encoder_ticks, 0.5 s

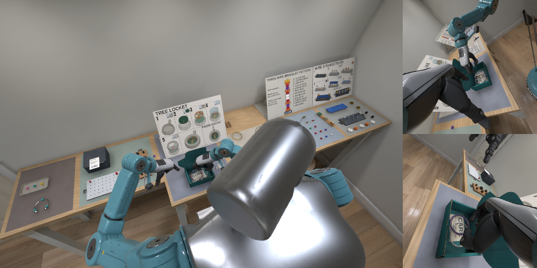R joints 34 16 -43 98 40 -71 -14, 449 -21 76, 0 0 -100, 50 87 0, 8, tips 18 30 106, 18 64 108, 6 43 74. L joints 36 40 -27 116 73 -85 -25, 416 168 192, 0 0 -100, -31 95 0, 72, tips 15 13 123, 15 -105 124, 6 -43 74. Torso joints 361. Base. Camera -36 188 966, 61 -25 -75, -38 -93 0
2430,2233,1554,3167,2508,1235,1894,8,18,30,106,18,64,108,6,43,74,2458,2505,1740,3373,2874,1076,1760,72,15,13,123,15,-105,124,6,-43,74,361,0,0,2048

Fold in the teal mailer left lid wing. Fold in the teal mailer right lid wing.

2441,2314,1611,3283,2604,1153,1885,33,15,12,113,15,83,115,6,43,74,2458,2505,1740,3374,2874,1076,1761,72,16,12,124,15,-106,124,6,-43,74,361,0,0,2048
